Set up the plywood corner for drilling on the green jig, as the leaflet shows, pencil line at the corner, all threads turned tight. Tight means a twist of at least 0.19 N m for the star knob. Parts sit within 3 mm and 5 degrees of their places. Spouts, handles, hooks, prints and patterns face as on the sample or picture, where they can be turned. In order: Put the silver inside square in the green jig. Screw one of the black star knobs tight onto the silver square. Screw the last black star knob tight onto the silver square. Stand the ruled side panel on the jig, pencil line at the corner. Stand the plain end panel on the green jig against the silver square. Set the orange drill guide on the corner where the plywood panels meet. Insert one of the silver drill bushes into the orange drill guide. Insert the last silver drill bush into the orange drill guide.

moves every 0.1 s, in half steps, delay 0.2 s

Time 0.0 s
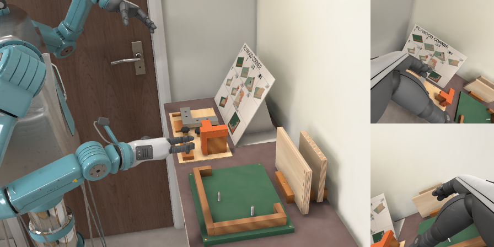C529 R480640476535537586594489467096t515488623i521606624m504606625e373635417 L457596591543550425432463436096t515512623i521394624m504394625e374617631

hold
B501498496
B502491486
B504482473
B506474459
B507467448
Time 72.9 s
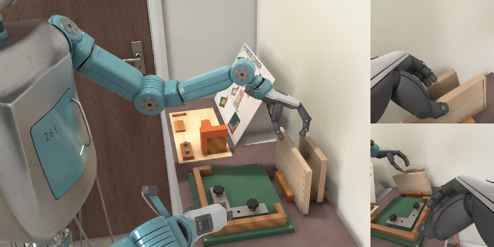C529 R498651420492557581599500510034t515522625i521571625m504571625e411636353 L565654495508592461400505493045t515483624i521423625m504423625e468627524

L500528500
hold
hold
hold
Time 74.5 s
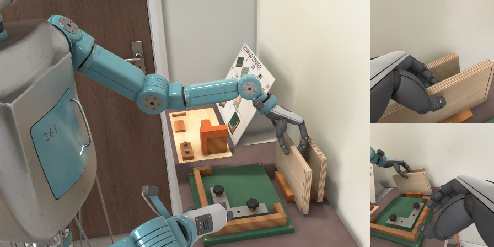C529 R498651420492557581599500510034t515522625i521571625m504571625e411636353 L566667496504591458401500489018t516470625i521436625m504438626e468628523

Li500505500
Lt500498499i500501500m500502499
Lt501490498i500503499m500504499
L500498500t502483495i500506497m500506498
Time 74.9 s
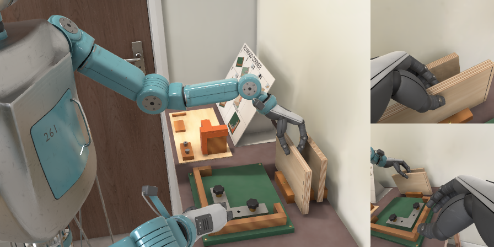C529 R498651420492557581599500510034t515522625i521571625m504571625e411636353 L566667496504591458401500489016t515471625i521440626m504439626e468628523

L500482500t502479493i499511496m500508497
L500460500
L499434498
L492422499
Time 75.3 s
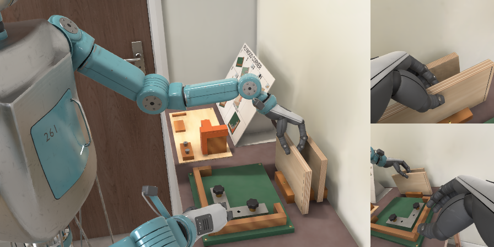C529 R498651420492557581599500510034t515522625i521571625m504571625e411636353 L566666496504591458401499489013t515467624i521440625m504440626e468627523

L469426494502500499500
L443440487
L418464482503500500500
L404482477504498502500
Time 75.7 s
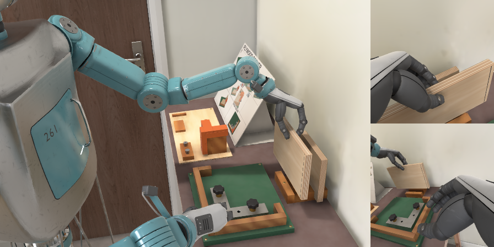C529 R498651420492557581599500510034t515522625i521571625m504571625e411636353 L562651495505591459401500489013t515467624i521440625m504440626e466630525

L396494474504498502500
L393496473504498502500
L395496475
L395494475503500503500
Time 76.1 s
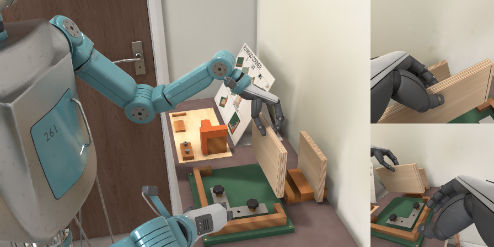C529 R498651420492557581599500510034t515522625i521571625m504571625e411636353 L542647491506592462401501487013t515467624i521440625m504440626e453641527

L395494475504500502500
L396496474504500502500
L403504476504498502500
L413512478505498503500t501482494m501509496
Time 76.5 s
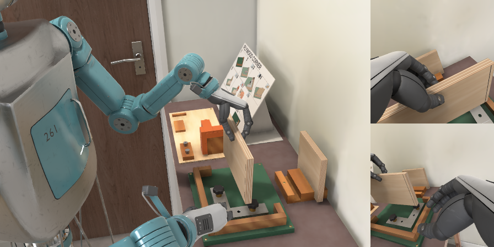C529 R498651420492557581599500510034t515522625i521571625m504571625e411636353 L520646486506593464401501486013t515467624i521440625m504440626e440647527

L442526483505500503500
L473532489
L493522495
L499508498
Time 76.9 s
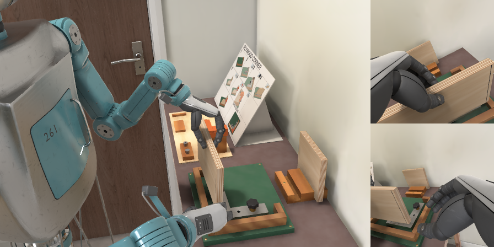C529 R498651420492557581599500510034t515522625i521571625m504571625e411636353 L504650482505595468401500485013t515467624i521440625m505440626e430651527

hold
hold
L500500500503500500500
L502502499504500499500
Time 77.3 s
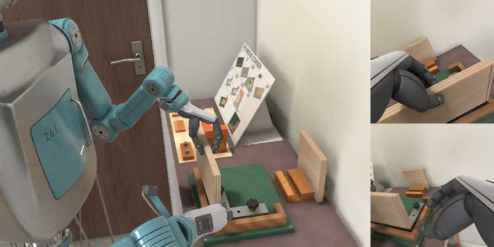C529 R498651420492557581599500510034t515522625i521571625m504571625e411636353 L504652482505595468401500486013t515467624i521440625m505440626e429651527

L503506497506498498500
L502508499506498498500
L499510498
L499510498
